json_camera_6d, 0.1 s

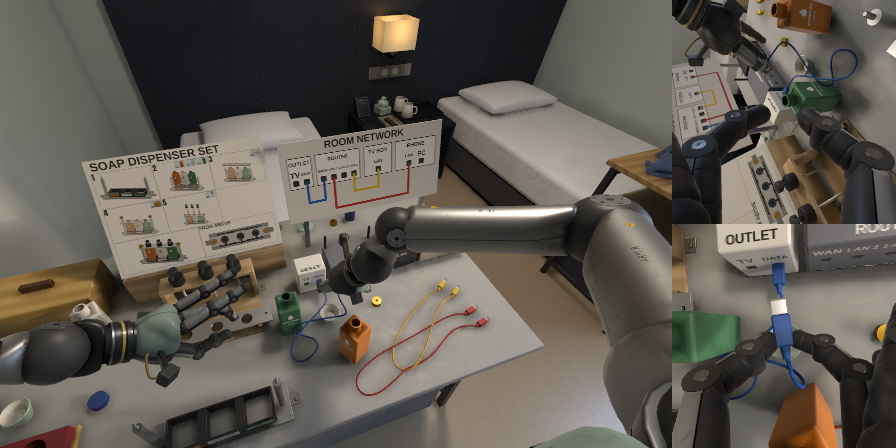R -1 154 769, -28 37 89, 93 -13 35, 8, tips 0 -14 144, 23 87 141, 0 12 146, -23 83 143. L -198 184 569, 72 8 69, -37 89 28, 21, tips 0 20 145, 23 -100 132, 0 -19 147, -23 -100 132. Base. Camera 1541, 0 -74 -68
{"right": {"position": [-0.001, 0.154, 0.769], "rotation": [-0.242, -0.921, 0.305, 0.929, -0.129, 0.348], "gripper": 0.008, "thumb": [0.000, -0.014, 0.144], "index": [0.023, 0.087, 0.141], "middle": [0.000, 0.012, 0.146], "ring": [-0.023, 0.083, 0.143]}, "left": {"position": [-0.198, 0.184, 0.569], "rotation": [0.588, 0.457, -0.667, -0.367, 0.886, 0.283], "gripper": 0.021, "thumb": [0.000, 0.020, 0.145], "index": [0.023, -0.100, 0.132], "middle": [0.000, -0.019, 0.147], "ring": [-0.023, -0.100, 0.132]}, "base": [0.000, 0.000, 0.000]}

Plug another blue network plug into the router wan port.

{"right": {"position": [0.020, 0.145, 0.804], "rotation": [-0.219, -0.934, 0.281, 0.964, -0.163, 0.210], "gripper": 0.000, "thumb": [0.000, 0.015, 0.128], "index": [0.023, 0.089, 0.141], "middle": [0.000, -0.028, 0.119], "ring": [-0.023, 0.083, 0.143]}, "left": {"position": [-0.199, 0.184, 0.569], "rotation": [0.588, 0.457, -0.667, -0.367, 0.886, 0.283], "gripper": 0.021, "thumb": [0.000, 0.020, 0.145], "index": [0.023, -0.103, 0.128], "middle": [0.000, -0.018, 0.146], "ring": [-0.023, -0.103, 0.128]}, "base": [0.000, 0.000, 0.000]}
